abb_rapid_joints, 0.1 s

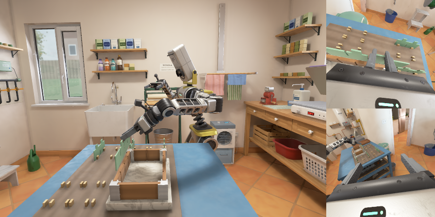R joints -3 67 42 143 -67 51 -5, 328 -182 323, 56 81 -17, 82 -57 0, 110. L joints 106 91 -103 68 -56 47 -44, 490 631 168, 82 -10 -56, -12 -99 0, 23. Torso joints 377. Base. Camera 415 1352 403, -12 -98 -17, -99 12 -2
T_ROB_R: MoveAbsJ [-3.1,66.6,41.9,143.1,-66.6,51.2,-4.9], vmax, fine, tool0;
T_ROB_R: g_MoveTo 110.0;
T_ROB_L: MoveAbsJ [106.1,91.4,-102.7,68.1,-56.4,46.8,-43.7], vmax, fine, tool0;
T_ROB_L: g_MoveTo 23.0;
Set_torso [376.9];
Set_base [0.0,0.0,0.0];

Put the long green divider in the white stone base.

T_ROB_R: MoveAbsJ [-3.1,66.6,42.0,143.2,-66.6,51.3,-4.9], vmax, fine, tool0;
T_ROB_L: MoveAbsJ [106.4,95.6,-100.5,65.4,-54.3,52.3,-49.6], vmax, fine, tool0;
T_ROB_L: g_MoveTo 0.2;
Set_base [-0.1,0.0,0.0];
